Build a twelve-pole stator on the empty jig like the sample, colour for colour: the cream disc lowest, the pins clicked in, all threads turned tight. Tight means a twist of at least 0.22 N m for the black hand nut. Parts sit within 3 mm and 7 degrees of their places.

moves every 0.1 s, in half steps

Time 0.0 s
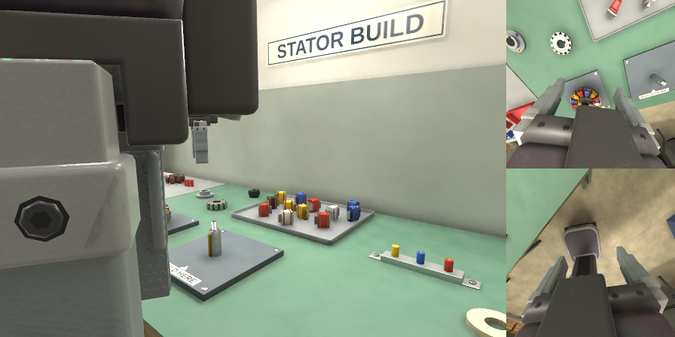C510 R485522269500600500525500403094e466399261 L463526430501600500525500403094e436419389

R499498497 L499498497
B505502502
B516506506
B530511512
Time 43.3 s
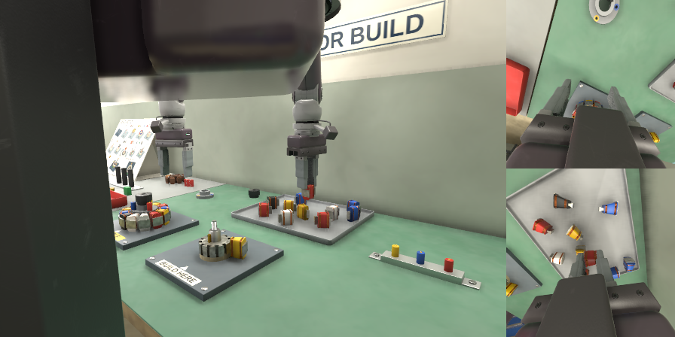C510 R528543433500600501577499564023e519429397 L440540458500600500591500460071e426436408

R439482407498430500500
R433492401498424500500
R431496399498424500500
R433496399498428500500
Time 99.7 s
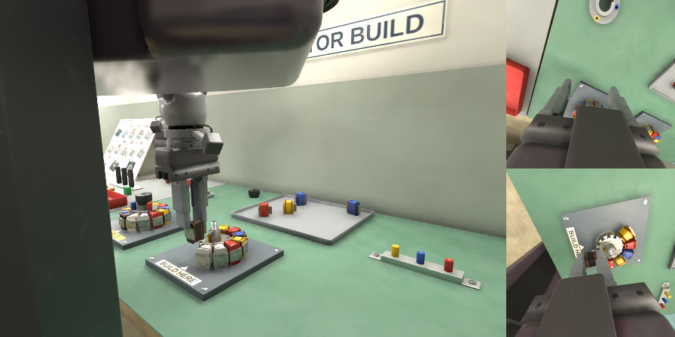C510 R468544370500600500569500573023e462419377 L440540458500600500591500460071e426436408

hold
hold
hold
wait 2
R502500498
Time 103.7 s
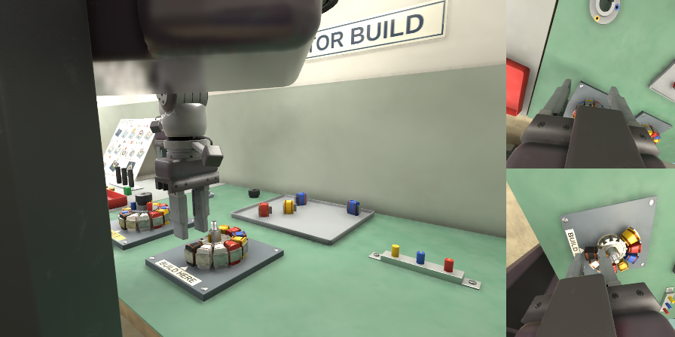C510 R467547370500600500569500572031e461421377 L439540458500600500591500460071e426436408

R536458522500530500500
R564474543500558500500
R587486561500580500500
R601494571500592498500
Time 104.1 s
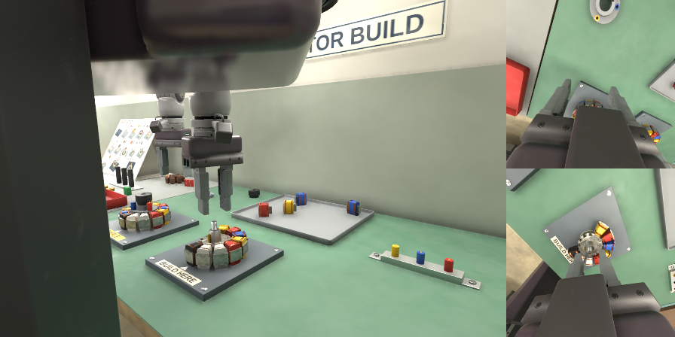C510 R480541379499600500591501542031e478415384 L439540458500600500591500460071e426436408

R607500573500592498503
R609500573500582498500
R607500573500566498500
R607500573500552498500
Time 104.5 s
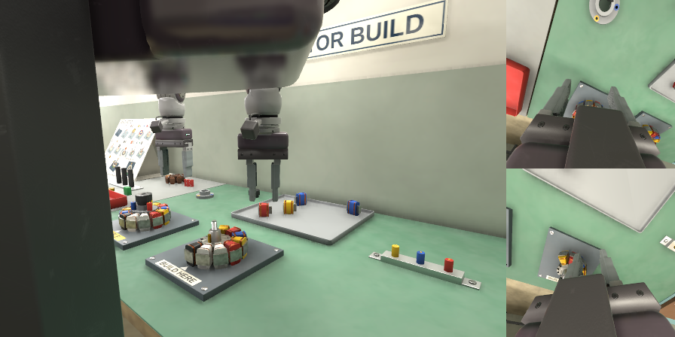C510 R503541395499600499599501484034e503414391 L440540458500600500591500460071e426436408

R605500573502546498500
R603500575502548498500
R605500575502552500503
R607500571500554498500
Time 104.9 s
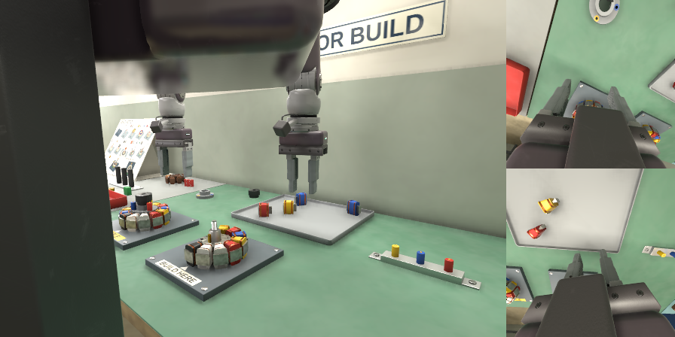C510 R525541410499600500587501451037e520417392 L440540458500600500591500460071e426436408

R605500571500554498500
R605500573500554498500
R597504567502550498500
R585510557502542498500
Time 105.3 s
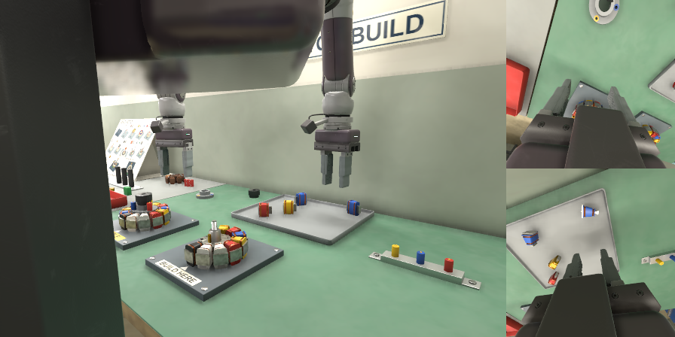C510 R547541425499600499562500422037e532425393 L440540458500600500591500460071e426436408

R566524543500532498500
R546542531500526498500
R526550518502518496500
R512544508502510498500
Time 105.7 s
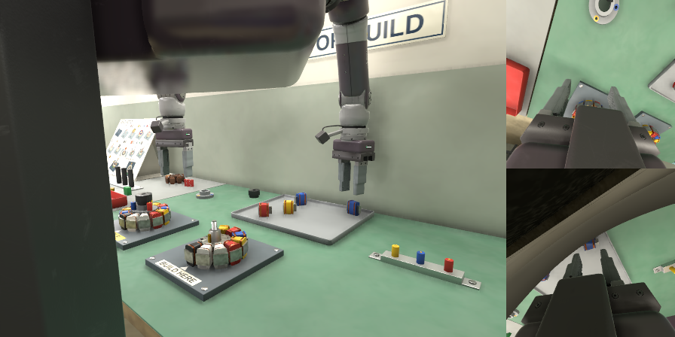C510 R557549433499600499546499411037e537438394 L440540458500600500591500460071e426436408

R504530502
hold
R498500498502500498500
hold
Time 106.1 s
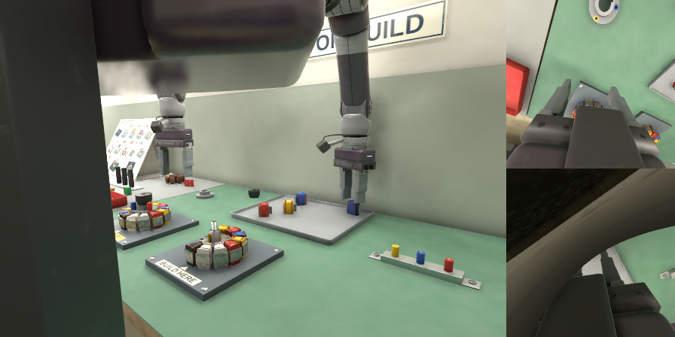C510 R558553433499600500544500410037e537442395 L440540458500600500591500460071e426436408

R498498498
hold
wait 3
R496496498
hold
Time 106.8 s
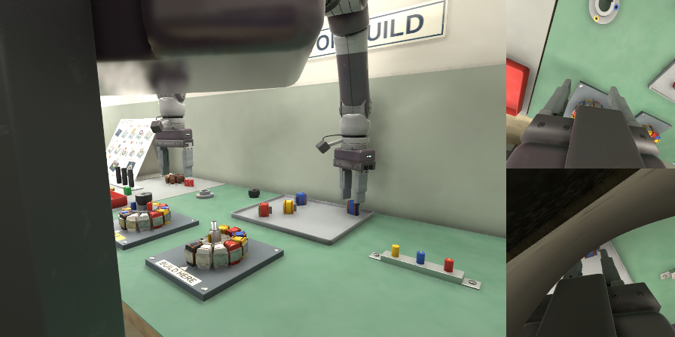C510 R558553433500600500544500410037e537442395 L440540458500600500591500460071e426436408

hold
hold
R498500498
R498504498
R500508498
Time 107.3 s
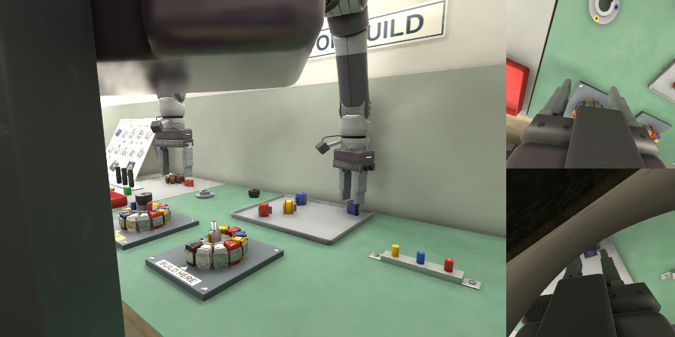C510 R558554433500600500544500410037e537442395 L440540458500600500591500460071e426436408

R500508498
R498506498
R498502498
hold
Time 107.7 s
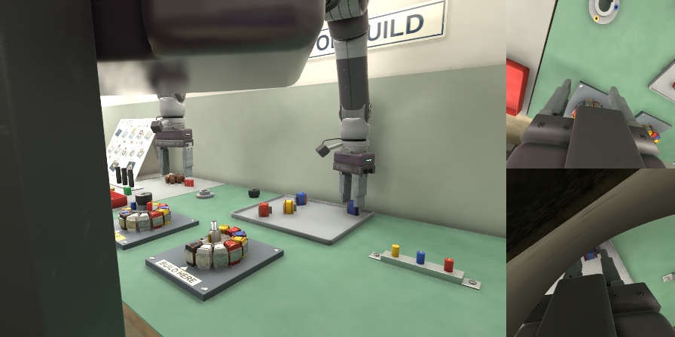C510 R558555433500600500544500410037e537444395 L440540458500600500591500460071e426436408

hold
R498496498500500500477
hold
hold
R498498498
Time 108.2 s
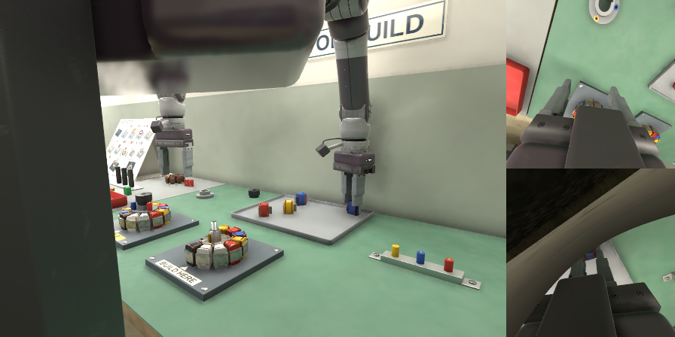C510 R558555433500600500544500410023e537444395 L440540458500600500591500460071e426436408

R498494496
R490474494500502500500
R478452488500508500500
R450442473500524500500
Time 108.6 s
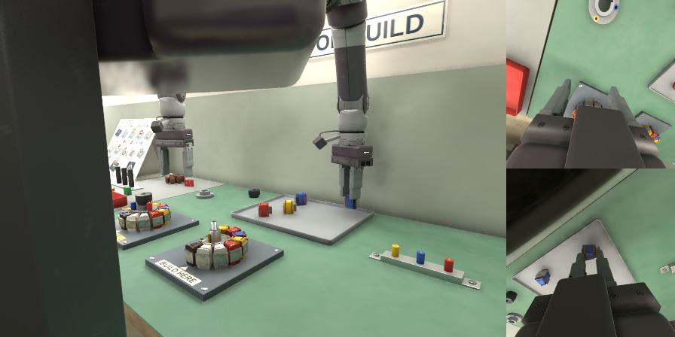C510 R555549431500600500540500408023e536438394 L440540458500600500591500460071e426436408

R420448457500538500500
R397460443498546500500
R383472437498550502500
R379484433500548502500
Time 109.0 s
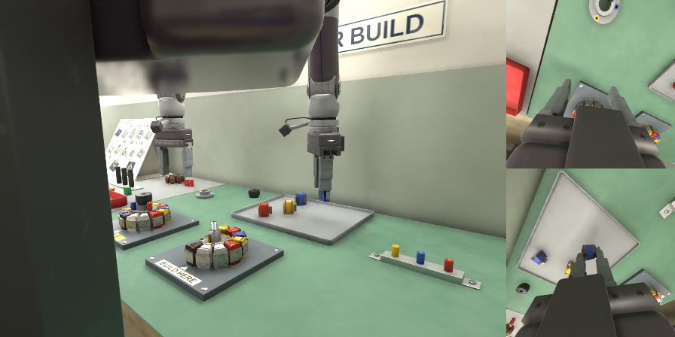C510 R533542420500600500506500400023e525422393 L440540458500600500592500460071e426436408

R379492433500542502500
R379496433498528502500
R379498433498508502500
R381498433498484500500
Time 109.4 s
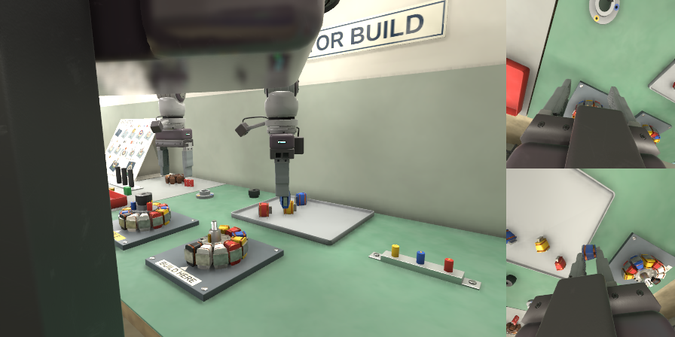C510 R507542406500600500492500400023e508417393 L440540458500600500591500460071e426436408

R383498433500466500500
R387498437500458500500
R391500439498458500500
R399502445498470502500
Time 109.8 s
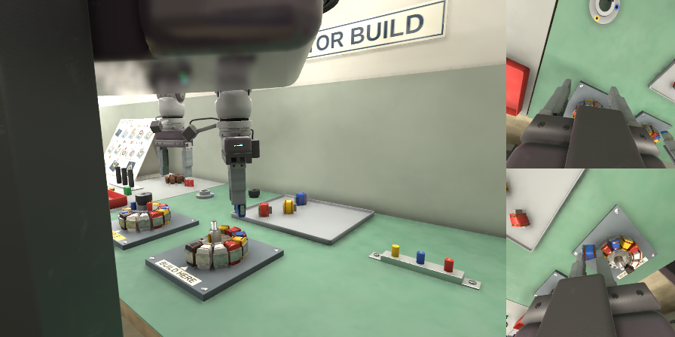C510 R483542393501600500520500402023e487416390 L440540458500600500591500460071e426436408

R411506451500482502500
R438510465500488502500
R462512476500490502500
R482508488500492502500
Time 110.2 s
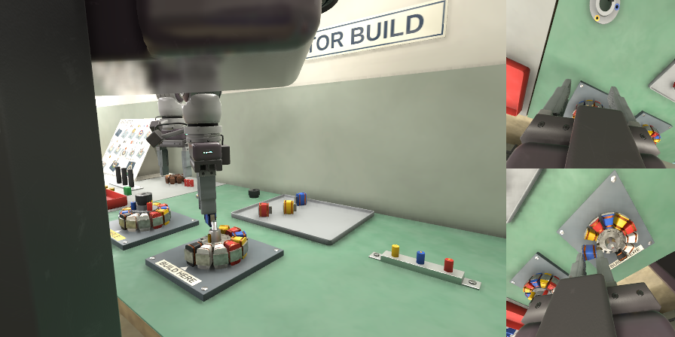C510 R471544387500600500528500404023e473417385 L439540458500600500591500460071e426436408

hold
hold
hold
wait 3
R502500498
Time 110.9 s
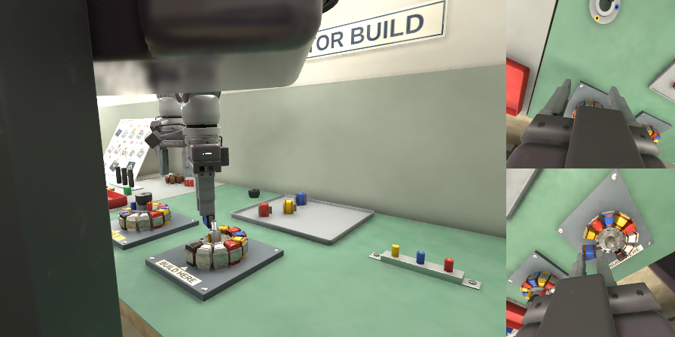C510 R471544387500600500529500404023e472418385 L439540458500600500591500460071e426436408

hold
hold
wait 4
R500500498
R500504498
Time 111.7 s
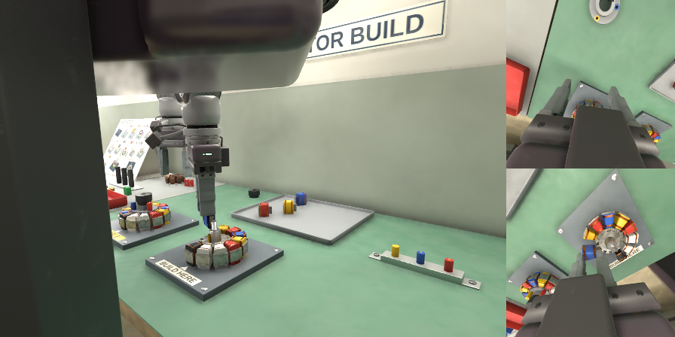C510 R471545387500600500529500404023e472418385 L439540458500600500591500460071e426436408

R502508498
R502510498
R500510500
R500510498
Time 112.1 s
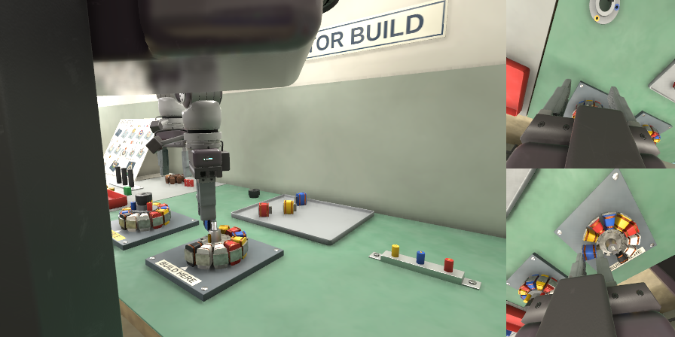C510 R472547387500600500529500404023e472421386 L440540458500600500591500460071e426436408

R500510498
R500508498
R500508498
R500510498
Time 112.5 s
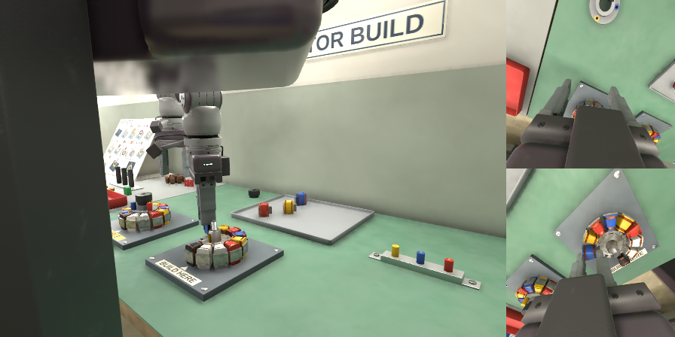C510 R471549387500600500529500404023e471423386 L439540458500600500591500460071e426436408

R500510498
R500510498
R500510498
R500510498
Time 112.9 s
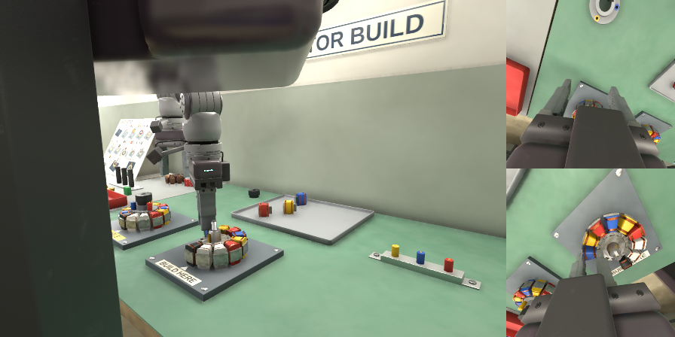C510 R471552387500600500529500404023e471426387 L440540458500600500591500460071e426436408

R500510498
R500508498
hold
R502500498
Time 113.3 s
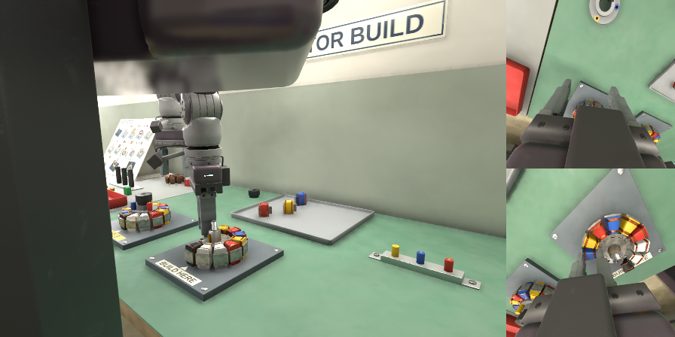C510 R471554387500600500529500404023e471428387 L439540458500600500591500460071e426436408

hold
hold
R500498498500500500510
R500498498500500500508
hold
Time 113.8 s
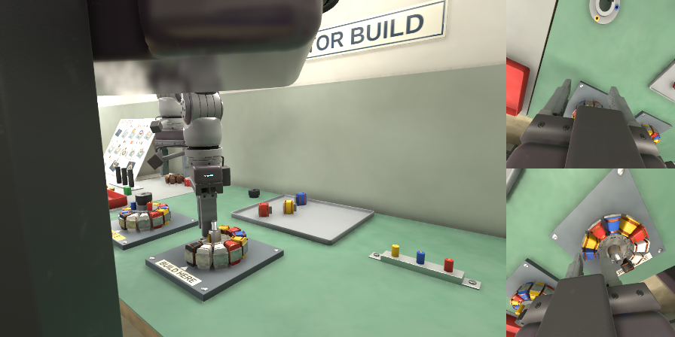C510 R472554387500600500529500404032e471428387 L439540458500600500591500460071e426436408

hold
R500496498
R502482500
R508468508500504500500
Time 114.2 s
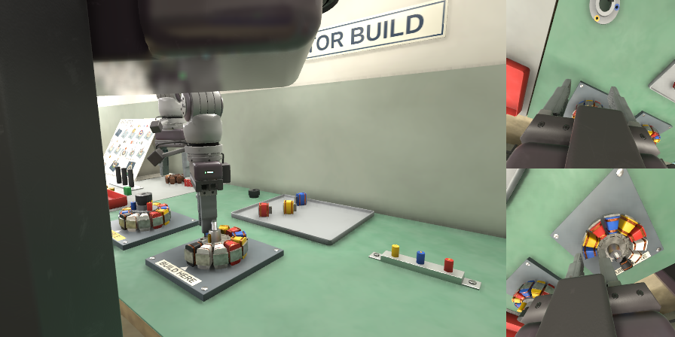C510 R472552387500600500529500404031e471426387 L439540458500600500591500460071e426436408

R526470530500516500500
R547482557500528500500
R567492581500536498500
R579498593500540498503
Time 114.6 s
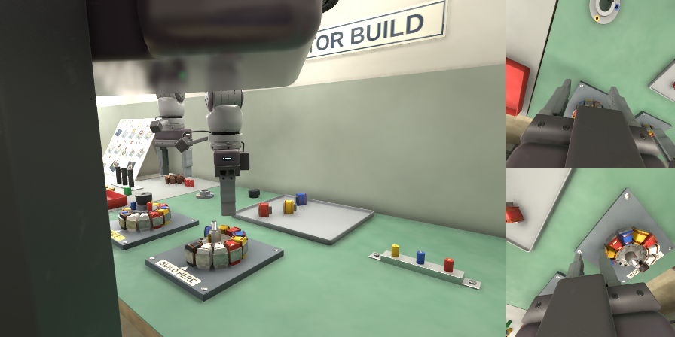C510 R483548401500600500508500400031e483422392 L439540458500600500591500460071e426436408

R581500597500548500500
R581500599500556500503
R581500597502564498500
R583500597502568498500
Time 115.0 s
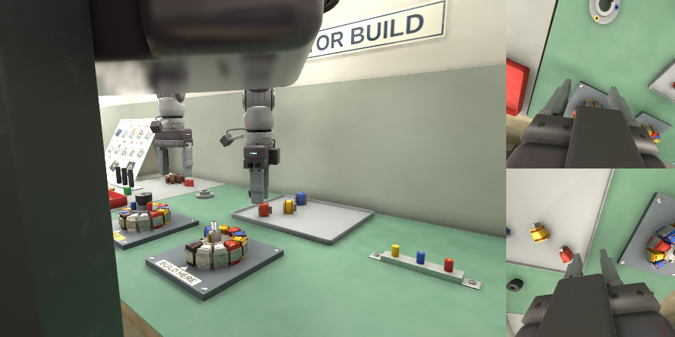C510 R500548422499600499466499406035e499425397 L440540458500600500591500460071e426436408

R583500597502568498500
R585500599500568498500
R583500599500566498500
R579502595502562498500
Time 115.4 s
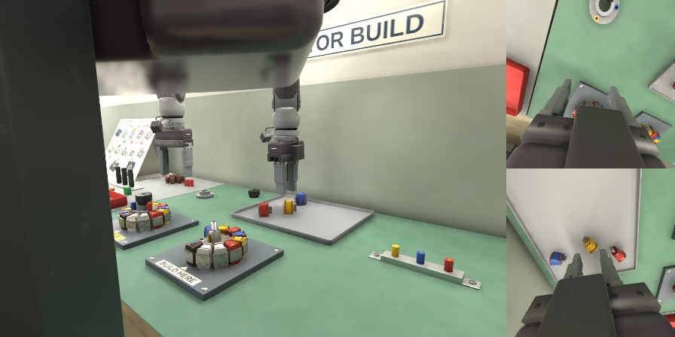C510 R518548443499600499426499433035e511434401 L440540458500600500591500460071e426436408

R569508585502552498500
R555514569502540498500
R536520542502524498500
R518522520502510498500
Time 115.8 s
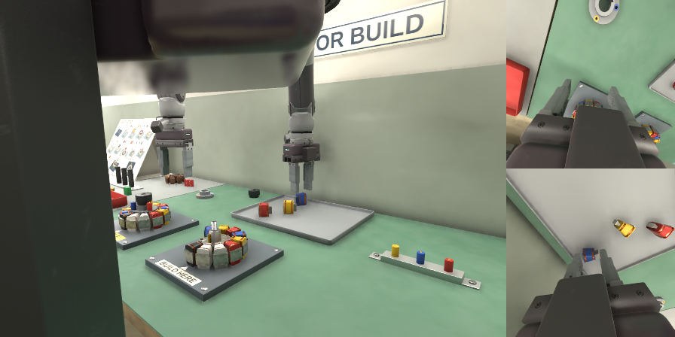C510 R529552455499600499412499453035e517449403 L440540458500600500591500460071e426436408

hold
hold
hold
R498500498
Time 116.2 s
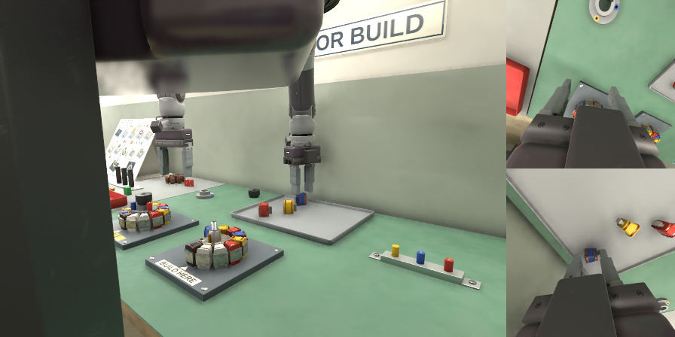C510 R529552456500600499411500454035e517452403 L440540458500600500591500460071e426436408

hold
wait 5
R498496498
hold
hold
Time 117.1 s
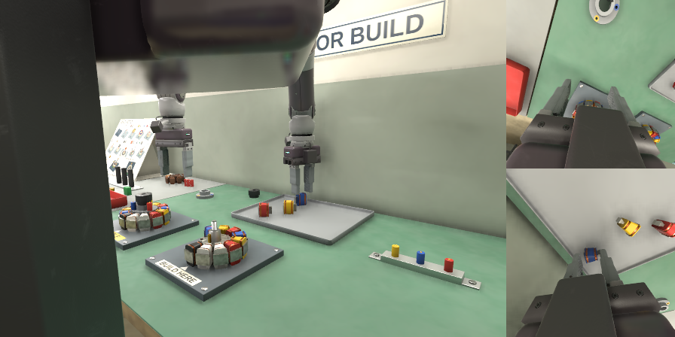C510 R529553456500600500411500454035e517452403 L440540458500600500591500460071e426436408

R498498496
R498500496
R500504496
R500508494
R500510494
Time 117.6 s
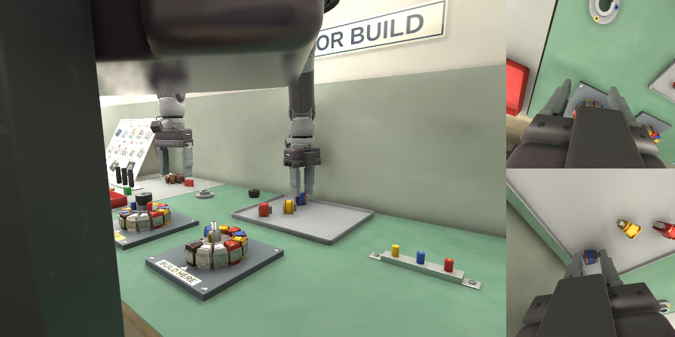C510 R529554455500600499411500454035e517453403 L440540458500600500591500460071e426436408

R500506496
hold
hold
R498498496500500500479
hold
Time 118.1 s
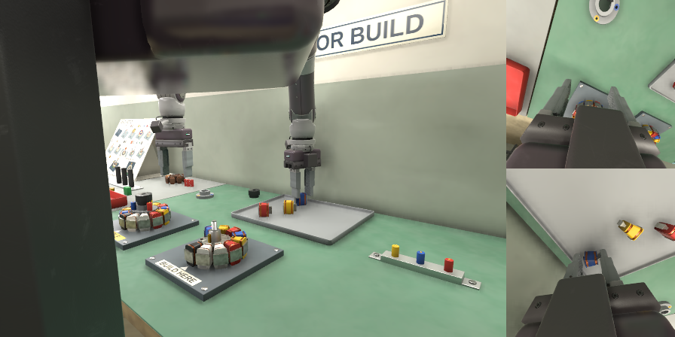C510 R529555455500600499411500454024e517454403 L440540458500600500591500460071e426436408

hold
hold
R498494496
R494474492502496500500
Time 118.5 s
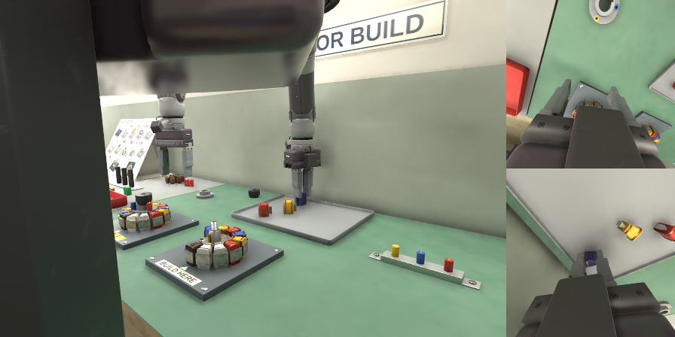C510 R529555455500600499412500453023e517454403 L440540458500600500591500460071e426436408

R488454488502486500500
R474446472500460500500
R459450452498434500500
R443464435498414500500
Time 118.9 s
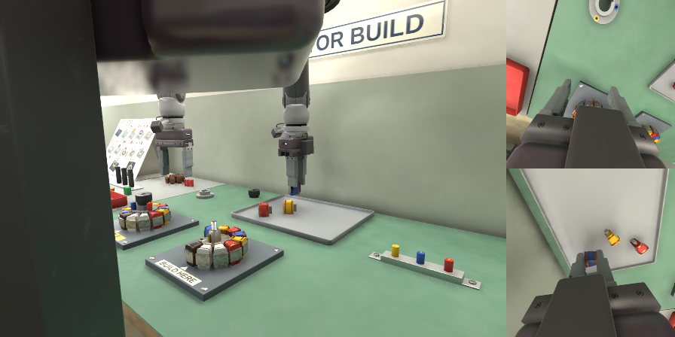C510 R523545448500600501433501426023e515438402 L440540458500600500591500460071e426436408

R431478423498402500500
R429488419498396500500
R429494419498394502500
R431498421498396502500
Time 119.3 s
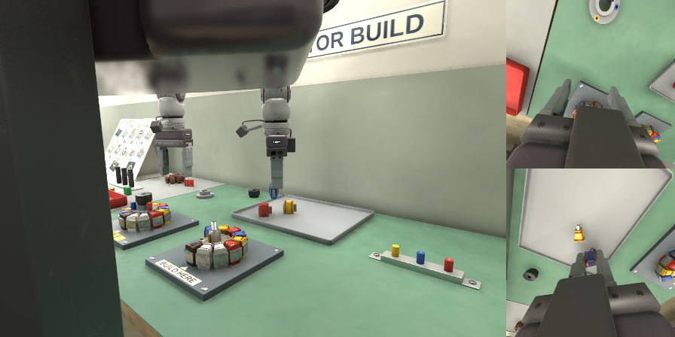C510 R508543431500600500503500400023e506426399 L440540458500600500591500460071e426436408

R433498421498396500500
R433496423498394500500
R433496423498396502500
R431498419498408502500
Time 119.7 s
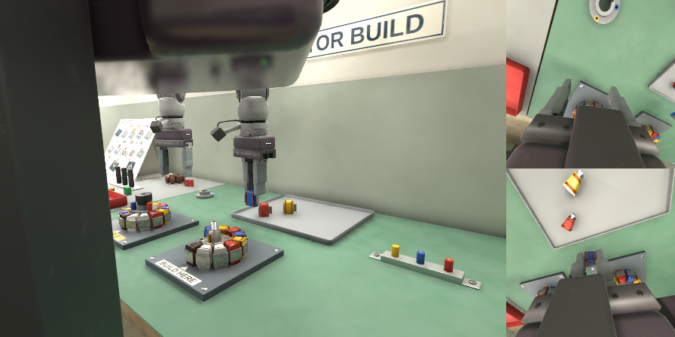C510 R494543415500600500570500429023e496420395 L440540458500600500591500460071e426436408

R425498413500420500500
R419498409500438500500
R417498405498450500500
R419498403498446500500
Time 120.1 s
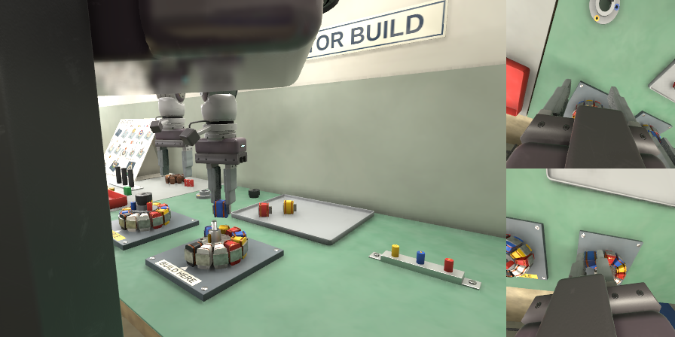C510 R476543396500600500594500467023e481417388 L440540458500600500591500460071e426436408

R425498403500434500500
R445500411500422500500
R465500422500418502500
R483504442498440502500
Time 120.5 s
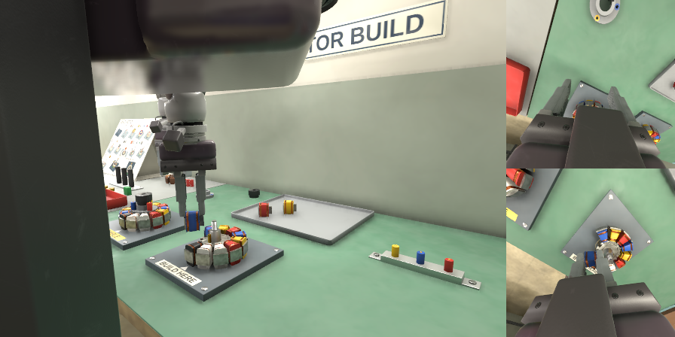C510 R465543379500600500598500521023e466417378 L439540458500600500591500460071e426436408

R494506458498468500500
R498506478500488500500
hold
hold
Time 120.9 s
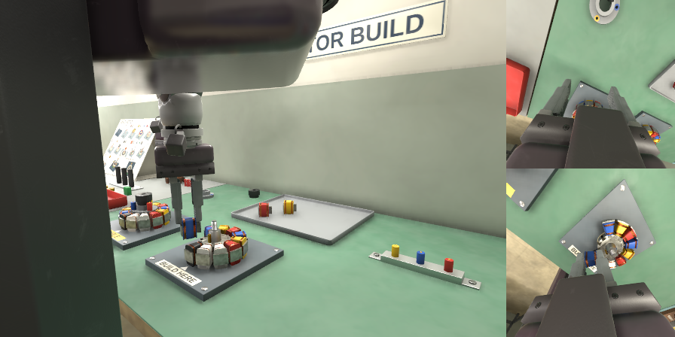C510 R465544375500600500596500529023e463418376 L439540458500600500591500460071e426436408

hold
hold
hold
hold
R502500498
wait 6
R500500498500498500500
